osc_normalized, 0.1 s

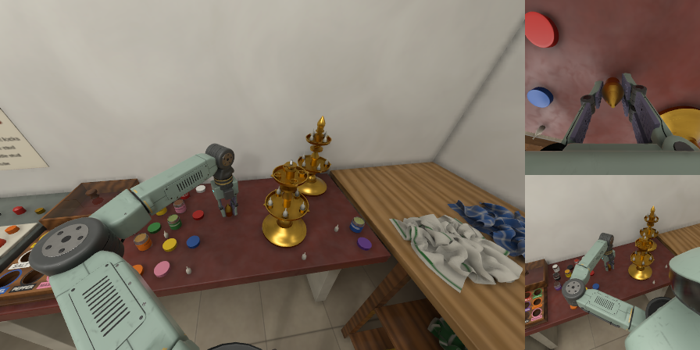R 739 -82 50, 0 0 -100, 14 -99 0, 29. Base. Camera 238 -32 567, 76 -29 -58, -36 -93 0

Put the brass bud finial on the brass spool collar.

[-0.011, -0.009, 0.140, 0.000, 0.000, 0.000, 0.70, 0.000, 0.000, 0.000]
